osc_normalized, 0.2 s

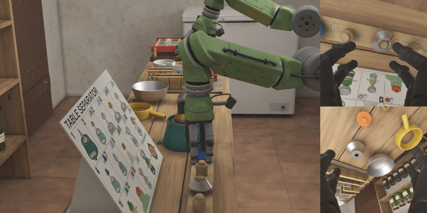R 541 -278 204, 34 -6 -94, 73 65 22, 126, tips 18 -71 146, 18 71 147, -18 71 147, -18 -71 147. L 511 348 104, -1 -1 -100, -17 98 0, 59, tips 19 38 146, 18 -37 147, -18 -37 147, -18 38 147. Base. Camera 476 1462 594, 11 -94 -32, -99 -10 -3

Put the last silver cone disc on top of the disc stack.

[0.001, 0.003, 0.000, 0.000, 0.000, 0.000, -1.00, 0.000, 0.000, 0.000, 0.000, 0.000, 0.000, 0.000, 0.000, 0.000, 0.000, 0.000, 0.000, -0.021, 0.105, -0.042, -0.005, -0.004, 0.044, 0.00, 0.000, 0.000, 0.000, 0.000, 0.000, 0.000, 0.000, 0.000, 0.000, 0.000, 0.000, 0.000, 0.000, 0.000, 0.000]
